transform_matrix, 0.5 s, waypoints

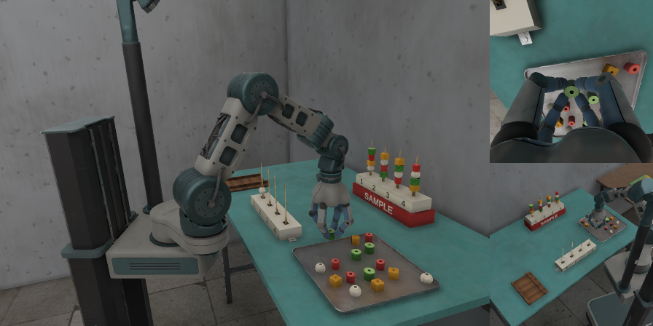R 502 80 75, 0 0 -100, 83 -56 0, 24, tips 0 -21 157, 22 0 157, 0 22 157, -21 0 157. Base. Camera 354 -828 574, -10 95 -29, 99 9 -6
matrix: 0.561 0.828 0.002 0.502 0.828 -0.561 0.000 0.080 0.001 0.002 -1.000 0.075; gripper: 0.024; thumb: 0.000 -0.021 0.157; index: 0.022 0.000 0.157; middle: 0.000 0.022 0.157; ring: -0.021 0.000 0.157
base: 0.000 0.000 0.000

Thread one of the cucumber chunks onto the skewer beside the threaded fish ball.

matrix: 0.561 0.828 0.000 0.457 0.828 -0.561 -0.002 0.145 -0.002 0.001 -1.000 0.160; gripper: 0.009; thumb: 0.000 -0.017 0.155; index: 0.015 0.000 0.154; middle: 0.000 0.015 0.153; ring: -0.013 0.000 0.153
